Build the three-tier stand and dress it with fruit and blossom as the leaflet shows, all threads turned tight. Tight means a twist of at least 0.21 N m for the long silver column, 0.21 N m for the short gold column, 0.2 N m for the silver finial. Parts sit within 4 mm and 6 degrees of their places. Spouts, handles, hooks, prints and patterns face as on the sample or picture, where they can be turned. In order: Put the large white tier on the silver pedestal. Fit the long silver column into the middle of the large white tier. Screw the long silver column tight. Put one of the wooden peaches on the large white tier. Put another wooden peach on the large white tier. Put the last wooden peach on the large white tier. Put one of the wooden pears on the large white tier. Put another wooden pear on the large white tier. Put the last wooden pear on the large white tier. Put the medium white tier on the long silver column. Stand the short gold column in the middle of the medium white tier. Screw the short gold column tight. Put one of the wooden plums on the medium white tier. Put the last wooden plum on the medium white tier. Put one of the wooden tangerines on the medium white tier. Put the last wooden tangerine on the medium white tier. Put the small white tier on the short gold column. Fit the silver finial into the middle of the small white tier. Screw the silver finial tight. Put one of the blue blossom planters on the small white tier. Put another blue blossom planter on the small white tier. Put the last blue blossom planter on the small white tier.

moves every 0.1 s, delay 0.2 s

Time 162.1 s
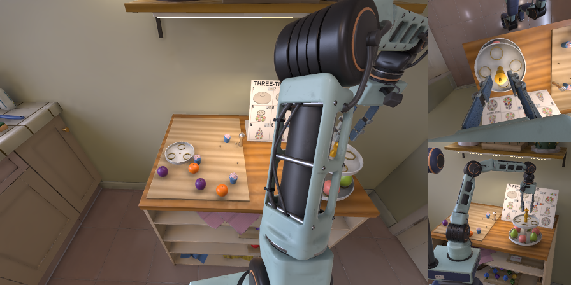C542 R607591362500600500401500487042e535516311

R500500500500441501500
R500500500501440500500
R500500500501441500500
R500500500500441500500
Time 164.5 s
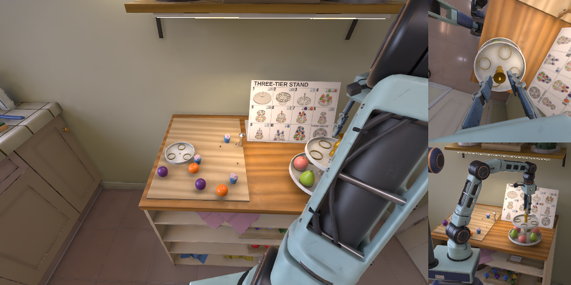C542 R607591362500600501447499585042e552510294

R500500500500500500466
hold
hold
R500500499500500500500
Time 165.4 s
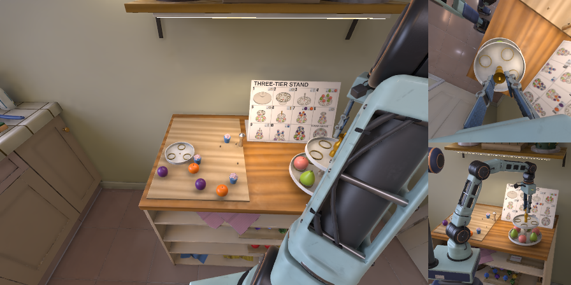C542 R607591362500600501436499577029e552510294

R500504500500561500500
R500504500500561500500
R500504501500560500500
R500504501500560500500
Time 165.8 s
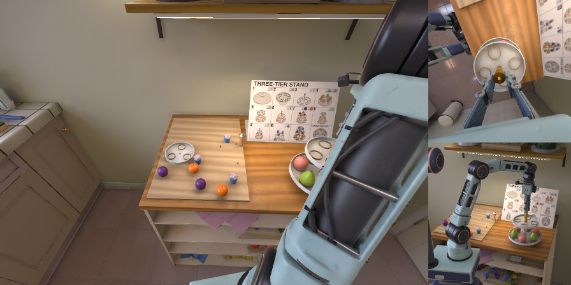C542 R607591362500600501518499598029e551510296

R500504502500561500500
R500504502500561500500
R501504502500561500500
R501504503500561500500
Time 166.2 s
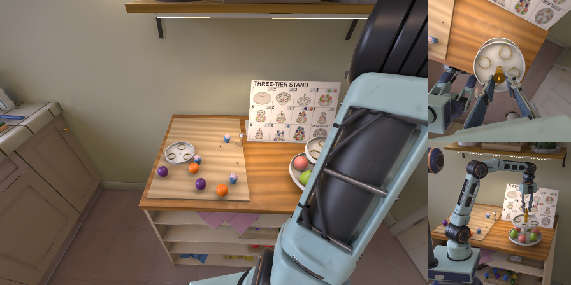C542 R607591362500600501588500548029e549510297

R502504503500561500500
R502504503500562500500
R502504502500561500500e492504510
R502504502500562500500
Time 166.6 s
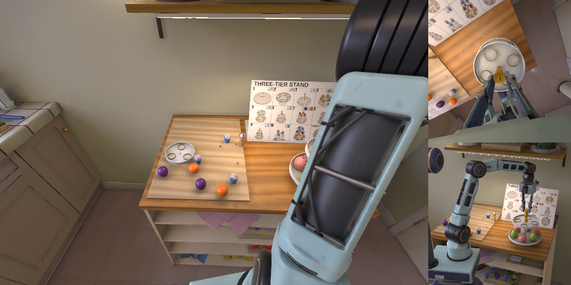C542 R607591362500600500592501461029e546510299

R502504502500561500500
R503504502500560500500
R503504501500561500500
R503504501500561500500
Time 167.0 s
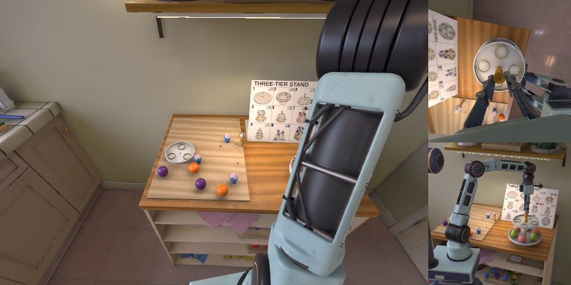C542 R606591362500600500538501407029e543511303

R503504500500562500500
R504504500499561500500
R504504500499562500500
R503504499499562500500
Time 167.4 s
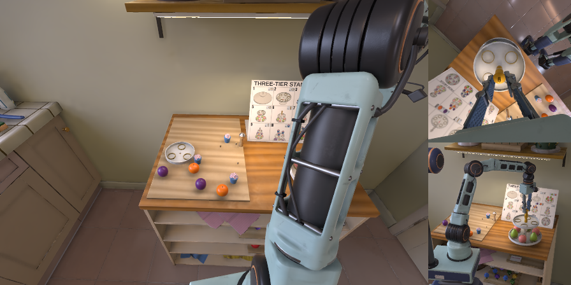C542 R606591362499600501451500413029e540513306

R502504499499561500500e488508516
R502504499499562500500
R502503499499558500500
R502502498499538501500
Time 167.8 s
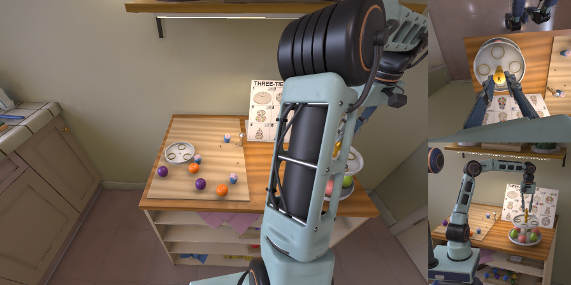C542 R607591363500600501400500496029e536515311

R501502498499518501513
hold
hold
R500500501500500500500
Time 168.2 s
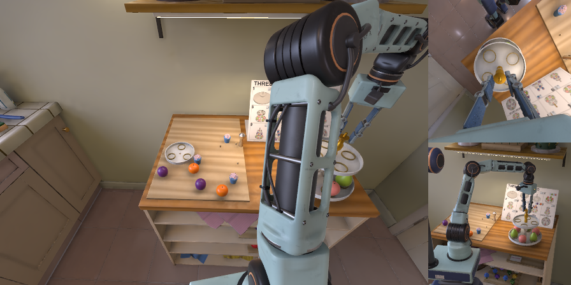C542 R607591362500600501409500541032e533518315

R500500501500496500500
R500499500500476500500
R500498500500454500500
R500498500500443500500
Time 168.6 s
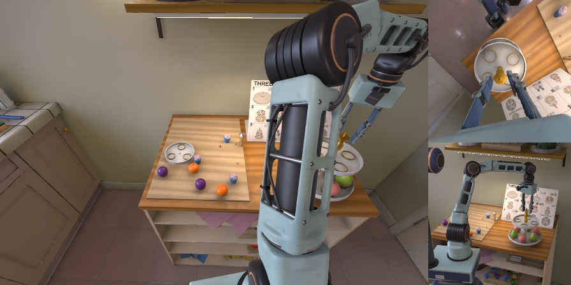C542 R607592362499600500407499536042e533518315

R500500500500441500500
R500500500501442500500
R500500500501441500500
R500500500500441500500
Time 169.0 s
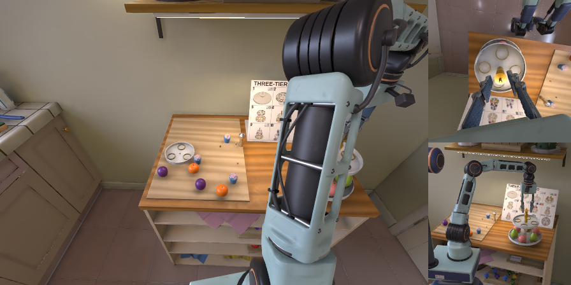C542 R607591362500600500411500455042e537515310

R500500500500441500500
R500500500500442500500
R500500500500441500500
R500500500500442500500
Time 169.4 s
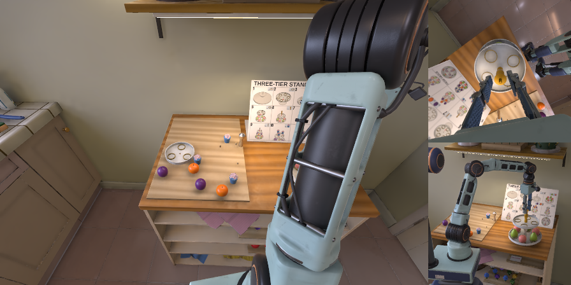C542 R607591362500600500479500402042e541512305

R500500500500441500500
R500500500500440501500
R500500500500442501500
R501501500500441500500
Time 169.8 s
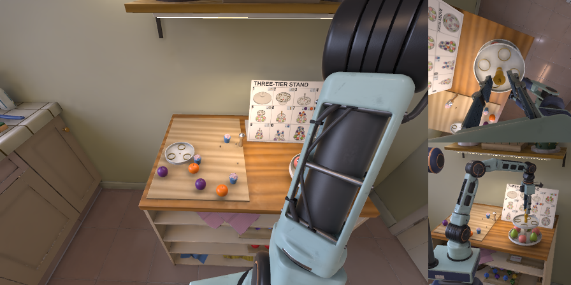C542 R607591362500600500553500415042e544511301

R500500500501441500500
R500500500501442500500
R500500500500442500500
R500500500500441500500
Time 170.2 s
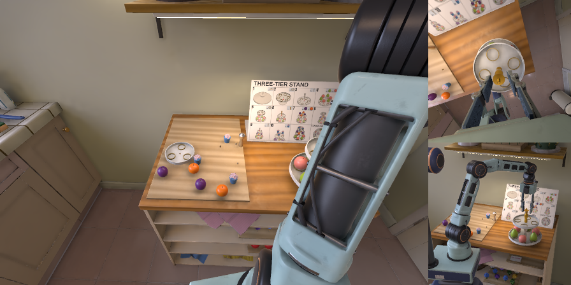C542 R607591362500600501600500497042e547511299

R500500500500441500500e503500498
R500500500500441500500
R499500500500440500500
R500500500501441500500
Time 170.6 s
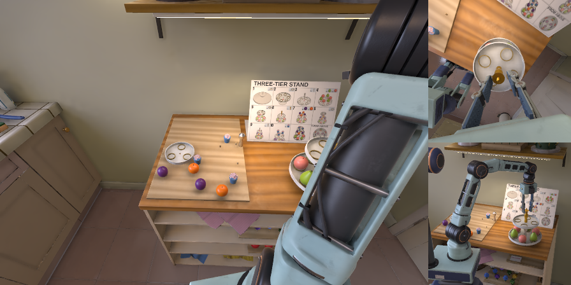C542 R607591362500600500566500575042e549510297

R500500500501441500500
R500500500500442500500
R500500500500443500500
R500500500500457500500
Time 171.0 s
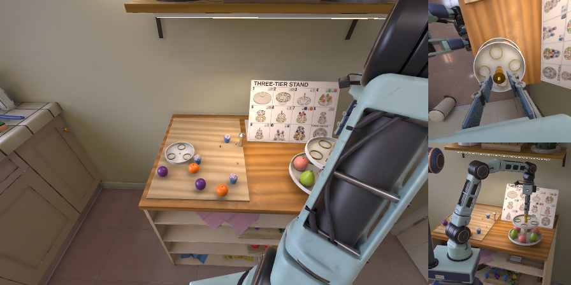C542 R607591362500600501484499599042e551510295

R500500500500472500460
R500500500500487500460
R500500500500496500461
hold
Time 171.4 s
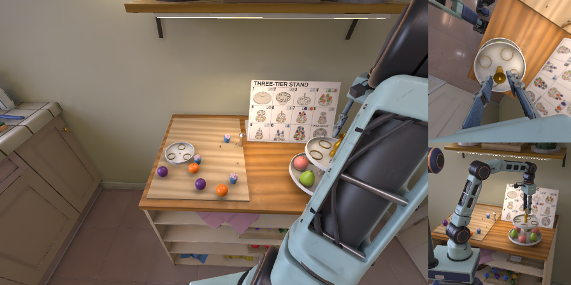C542 R607591362500600500435500576039e553510294

hold
hold
R501500499
hold
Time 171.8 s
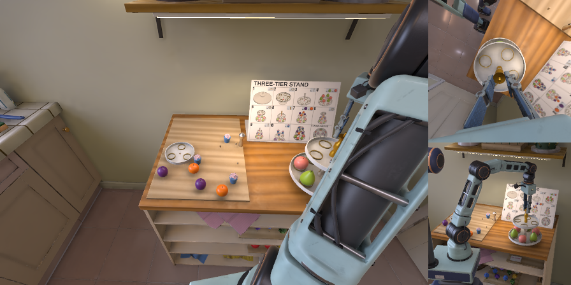C542 R607591362500600500433499574028e553510294

hold
R501502499500525500500
R500503499500550500500
R500504500500560500500
R500504500500561500500
R500504500500562500500
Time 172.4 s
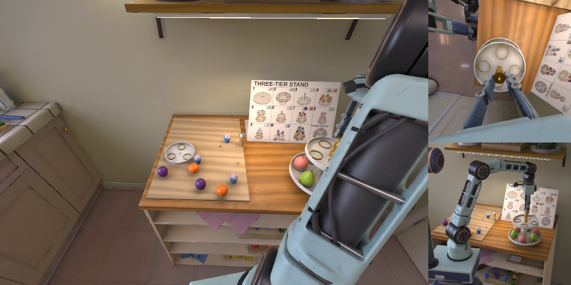C542 R607591362500600501473499596028e552510295

R500504501500561500500
R500504501500560500500
R500504501500560500500
R501504502499561500500
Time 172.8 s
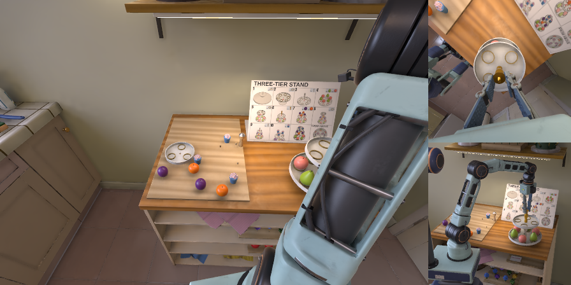C542 R607591362500600501559500581028e550510296

R501504502499561500500
R501504502500562500500
R501504502500562500500
R502504503499561500500e493504511
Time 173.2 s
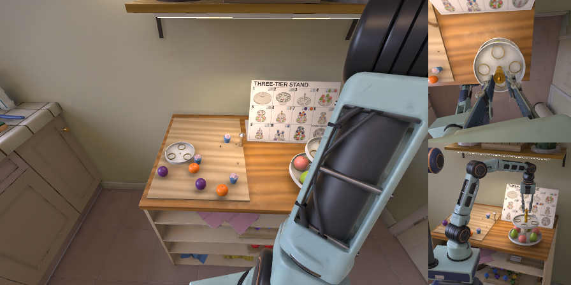C542 R607591362500600501600500505028e548510298

R502504502500561501500e492504512
R502504502500560500500e493503510
R502504502500562500500
R503504501500562500500
